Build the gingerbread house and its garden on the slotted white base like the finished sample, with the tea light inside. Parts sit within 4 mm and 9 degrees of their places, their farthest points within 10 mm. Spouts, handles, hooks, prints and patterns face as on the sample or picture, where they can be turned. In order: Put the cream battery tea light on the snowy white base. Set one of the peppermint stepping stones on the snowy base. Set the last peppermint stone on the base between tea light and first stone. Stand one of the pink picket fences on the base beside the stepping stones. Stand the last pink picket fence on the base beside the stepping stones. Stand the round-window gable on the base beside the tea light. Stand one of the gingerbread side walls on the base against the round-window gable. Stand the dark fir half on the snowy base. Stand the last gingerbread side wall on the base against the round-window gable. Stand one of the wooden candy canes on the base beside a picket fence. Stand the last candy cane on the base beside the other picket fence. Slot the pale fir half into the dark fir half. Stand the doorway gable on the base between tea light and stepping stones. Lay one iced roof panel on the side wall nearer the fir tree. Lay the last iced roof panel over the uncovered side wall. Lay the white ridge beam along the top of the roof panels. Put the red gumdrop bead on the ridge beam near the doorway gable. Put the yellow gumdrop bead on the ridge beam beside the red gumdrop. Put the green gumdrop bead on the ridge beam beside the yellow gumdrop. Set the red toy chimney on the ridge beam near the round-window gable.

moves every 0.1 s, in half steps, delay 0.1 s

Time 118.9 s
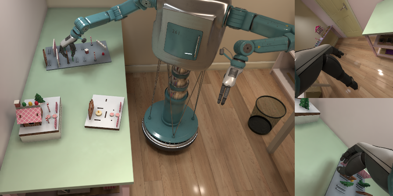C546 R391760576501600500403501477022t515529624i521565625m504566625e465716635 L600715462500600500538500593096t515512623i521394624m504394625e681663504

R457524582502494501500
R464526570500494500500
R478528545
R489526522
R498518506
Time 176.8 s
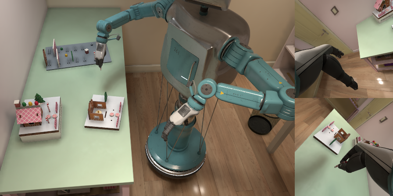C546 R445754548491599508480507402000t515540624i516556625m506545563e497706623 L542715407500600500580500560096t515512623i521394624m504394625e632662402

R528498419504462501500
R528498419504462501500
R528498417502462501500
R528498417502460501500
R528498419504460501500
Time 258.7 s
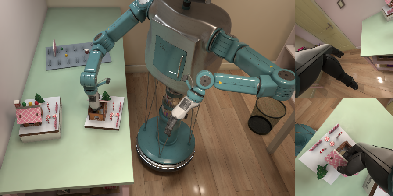C546 R448769489502573568501568427019t515530624i521564625m505564626e452712544 L543715415500600500568500573096t515512623i521394624m504394625e633662425

R498472471
R499468470
R499468474
R500472483
R498478493
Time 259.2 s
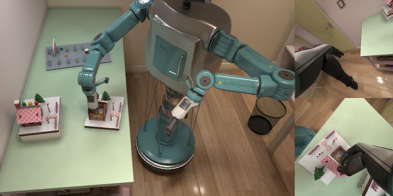C546 R448761482502573568501568427019t515530624i521564625m505564626e453707537 L543715415500600500568500573096t515512623i521394624m504394625e633662425

R499486497
hold
hold
hold
R500486500t500499500
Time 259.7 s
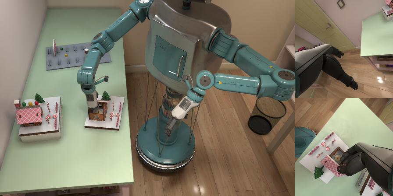C546 R448758481502573568501568427019t515530624i521564625m505564626e453706536 L543715415500600500568500573096t515512623i521394624m504394625e633662425

R498468506499502502500
R482460523500506506500
R467462545500510511500
R451476565499514514500
R442494576499516519500
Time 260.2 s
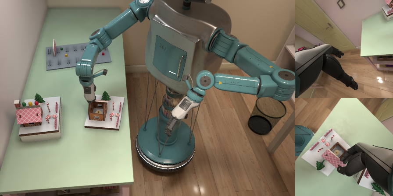C546 R443750487501574568493567426020t515529624i521564625m505564626e449704541 L543715415500600500568500573096t515512623i521394624m504394625e633662425

R438504585500518522500
R438508587500520522500
R435510588498520521500
R435510588498518521500
R436510587500518522500e486484585
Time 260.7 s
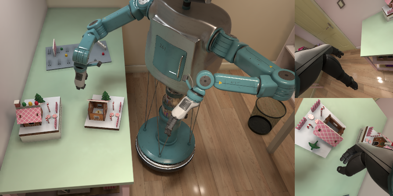C546 R426751510498575567468563429020t515529624i521564625m505564626e442705564 L543715415500600500568500573096t515512623i521394624m504394625e633662425

R436510587500520522500
R436510587498520523500
R435510588498518523500
R435510588500518522500
R436510587500518522500
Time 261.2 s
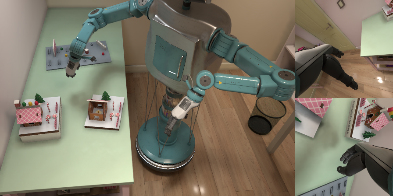C546 R409754534495575566444553436020t515529624i521564625m505564626e440701586 L543715415500600500568500573096t515512623i521394624m504394625e633663425

R434510586498518523500
R435510588498520523500
R435510588498520521500
R436510587500518522500
R436510587499518523500
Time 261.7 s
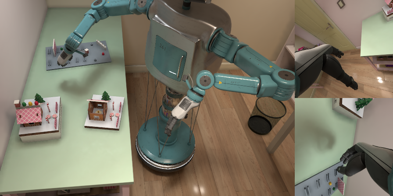C546 R392757557492574567424539448020t515529624i521564625m505564626e443695601 L543715415500600500568500573096t515512623i521394624m504394625e633663425

R436510587498518523500
R435510588498518523500
R435510588499520523500
R436510587500520522500
R436510587498518521500
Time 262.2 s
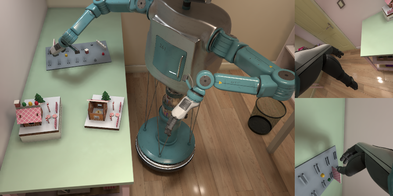C546 R375759581489572568410521462020t515529624i521564625m505564626e445690609 L543715415500600500568500573096t515512623i521394624m504394625e633663425

R436512587498518523500e500500500
R437512583498518523500
R443516574498516521500
R454522563500514517500
R469528541500508511500
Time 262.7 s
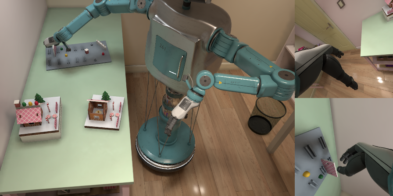C546 R359763603487571569403503478020t515529624i521564625m505564626e445692608 L543715415500600500568500573096t515512623i521394624m504394625e633662425

R485528518500504506500
R496518505
hold
hold
hold
R503510499t500499500i500501500m500502499
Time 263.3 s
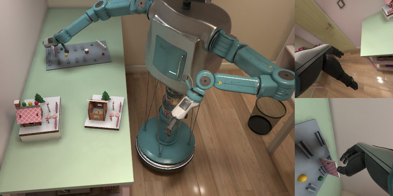C546 R356767607486571569402499481020t515529624i521564625m505564626e445697604 L543715415500600500568500573096t515512623i521394624m504394625e633662425

R503522499503498499500
R503534499m500501500
R501540498
R500536500
R500526500
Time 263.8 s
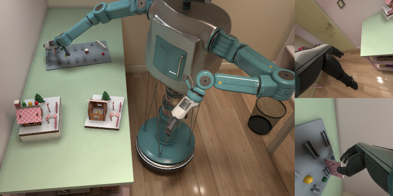C546 R356774607486570570402500480022t515528624i522565625m505566625e445701600 L543715415500600500568500573096t515512623i521394624m504394625e633662425

R500512500
hold
hold
Rt500502500i500498500m500497500
Rt500504500i500496500m500495500
Ri500496500m500495500
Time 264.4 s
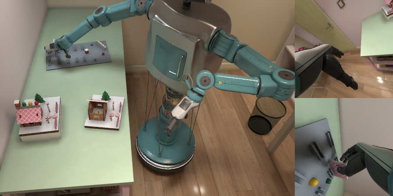C546 R356777607486570570402500480020t515529624i522564625m505564625e446704598 L543715415500600500568500573096t515512623i521394624m504394625e633662425

Rt500503500i500496500m500495500
Rt500503500i500495500m500495500
Rt500503500m500495500
Rt500503501i500495500m500495500
Rt500503500i500495500m500495500
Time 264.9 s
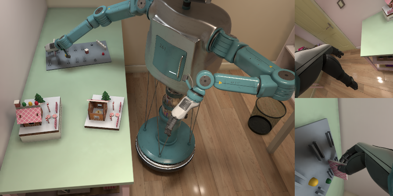C546 R356777607486570570402500480008t515534624i522557625m505556626e446704598 L543715415500600500568500573096t515512623i521394624m504394625e633662425

Rt500504500i500495500m500495500
Rt500502500m500499500
Rt501508498i499496498m500498498
Rt501515495i499493496m500496497
Rt502519492i499490495m500494496
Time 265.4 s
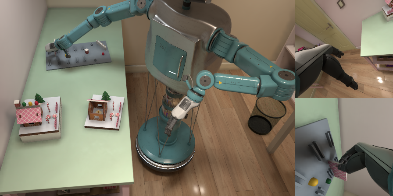C546 R356777607486570570402500480003t515535625i521553626m504553626e446704598 L543715415500600500568500573096t515512623i521394624m504394625e633662425

Rt502518493m500494497
Ri499489496m500493497
hold
hold
hold
R500484500
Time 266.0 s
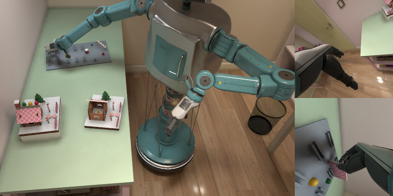C546 R356777607486570570402500480000t515537624i522553625m504553625e446704598 L543715415500600500568500573096t515512623i521394624m504394625e633662425

R500470500
R500464500
R500468500
R500480500
hold
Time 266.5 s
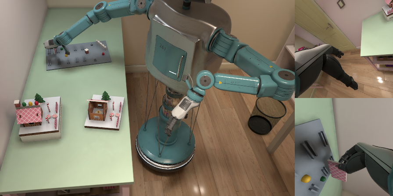C546 R356770607486570570402500480000t515538624i522553625m504553625e445699602 L543715415500600500568500573096t515512623i521394624m504394625e633662425

hold
hold
R510496487497496501500
R524494473496492505500
R539490455493488506500
R554486440491484507500
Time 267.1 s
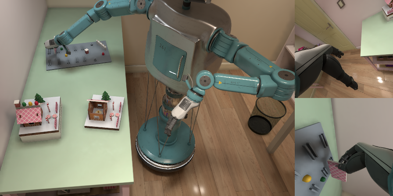C546 R358769604483571568403498477000t515538624i522553625m504553625e446697606 L543715415500600500568500573096t515512623i521394624m504394625e633662425

R563482426490480509500
R570482420489476511500
R572484416489476511500
R572484416487476510500
R571484418487476510500
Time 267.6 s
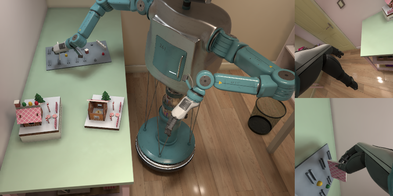C546 R374765584464574557409487460000t515538624i522553625m504553625e449689615 L543715415500600500568500573096t515512623i521394624m504394625e633662425

R571482418489476511500
R571482418489476511500e499502497
R571484418489476511500
R569482418487478510500
R571484418487478510500t501517494i498489495m501493496
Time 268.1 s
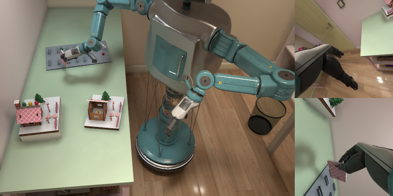C546 R390760564447575541421475444000t515538624i522553625m504553625e449688616 L543715415500600500568500573096t515512623i521394624m504394625e633663425

R568484419489476511500
R568484419489476511500
R569484418489476511500
R571484418489476511500
R570484420489476511500
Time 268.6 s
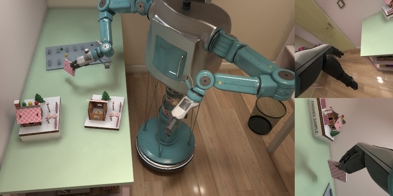C546 R410755538432571518439460431000t515537624i520553625m504552625e451698613 L543715415500600500568500573096t515512623i521394624m504394625e633663425

R568484419487476512500e509546471
R566484419487476512500e509546467
R569484418489474511500e512548464
R569484418489474511500e515548463
R568484419487476510500e516546459
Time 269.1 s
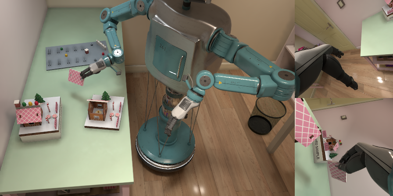C546 R428751516424565494460447425000t515537624i520553625m504552625e454711605 L543715415500600500568500573096t515512623i521394624m504394625e633663425

R568486419487476510500e518542455
R566484419489476513500
R566484419489476513500
R566486421489476511500
R565494422488476508500e516530448
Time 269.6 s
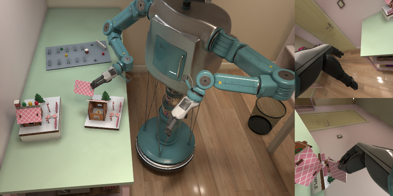C546 R444746495421555473481437425000t515537624i520553625m504552625e459723592 L543715415500600500568500573096t515512623i521394624m504394625e633662425

R561508427490476509500e516526448
R549532440490480509500e519524456
R537554456493486506500
R520564476497492503500
R508566490
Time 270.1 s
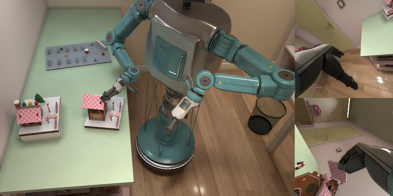C546 R460751475424545453502429430000t515537624i520553625m504552625e465731580 L543715415500600500568500573096t515512623i521394624m504394625e633663425

R501556498
R500540500
R499522502
hold
R500500500
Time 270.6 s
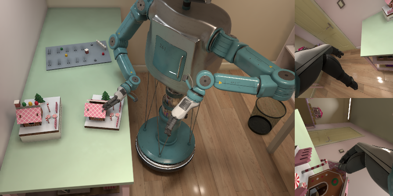C546 R461763473424544452503429430000t515537624i520553625m504552625e469734577 L543715415500600500568500573096t515512623i521394624m504394625e633663425

hold
hold
R501502503500496504500t500517494
R502506507502492507500
R501508509501490509500
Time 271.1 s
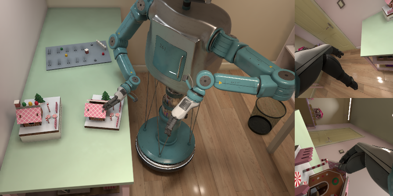C546 R461764474425543450506429430000t514537624i520553625m504552625e468733578 L543715415500600500568500573096t515512623i521394624m504394625e633663425

R499506508501490509500
R500506506502494505500
R500504504
R500504504
R500504504
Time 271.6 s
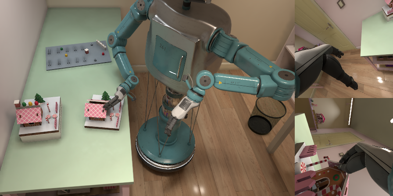C546 R461765475425540447513430430000t514537624i520553625m504552625e466732580 L543715415500600500568500573096t515512623i521394624m504394625e633663425

R500504504
R499504504
hold
R497502501
R497502501500504496500
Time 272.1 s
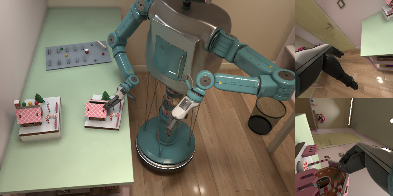C546 R461766476426540447513430430000t514538624i520553625m504553625e467732580 L543715415500600500568500573096t515512623i521394624m504394625e633663425

R498500499499508491500
R500500500499508491500
R500502500500506496500
hold
R499502502
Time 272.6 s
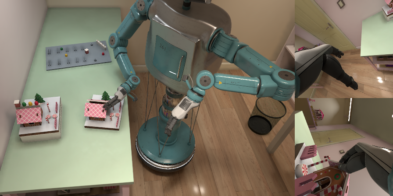C546 R461766476425543450506429430000t514538624i520553625m504553625e468733580 L543715415500600500568500573096t515512623i521394624m504394625e633663425

R499502502501500498500
hold
hold
R500498500500500500500
R500496496
R500494496
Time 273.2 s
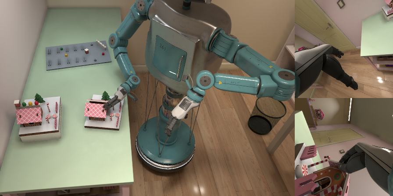C546 R461766476425544450505429429000t514538624i520553625m504553625e468733580 L543715415500600500568500573096t515512623i521394624m504394625e633663425

R500494494
hold
hold
hold
R499500502500496506500
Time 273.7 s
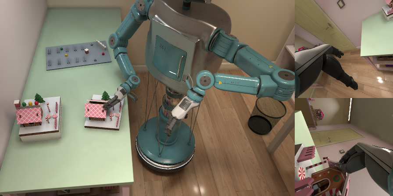C546 R461765475425544450505429429000t514538624i520553625m504553625e468733579 L543715415500600500568500573096t515512623i521394624m504394625e633663425

R497502503499492508500
R497504503
R499504502499498502500
R501504503
R500504504
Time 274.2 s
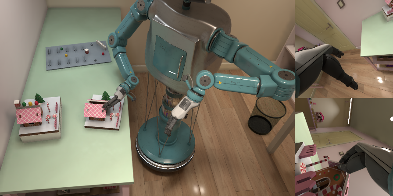C546 R461765475425541447510429430000t514538624i520553625m504553625e467732580 L543715415500600500568500573096t515512623i521394624m504394625e633663425

R500504506
hold
R499504502
R501504503e495498496
R501502503500504496500
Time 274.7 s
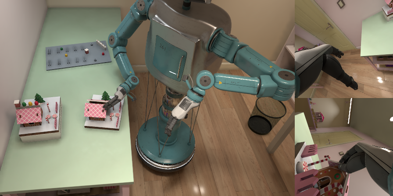C546 R461766476425540447511429430000t514538624i520553625m504553625e467732580 L543715415500600500568500573096t515512623i521394624m504394625e633663425

R500500500499508491500
R500500500501508492500
R499502502500506494500
hold
hold
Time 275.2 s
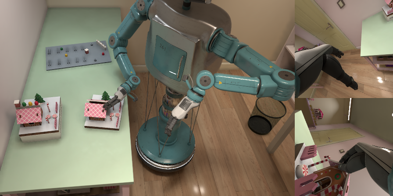C546 R461766476425544451504429430000t514538624i520553625m504553625e468733579 L543715415500600500568500573096t515512623i521394624m504394625e633663425

R500500500
R501496498
R500494496499498502500
R500494496
hold
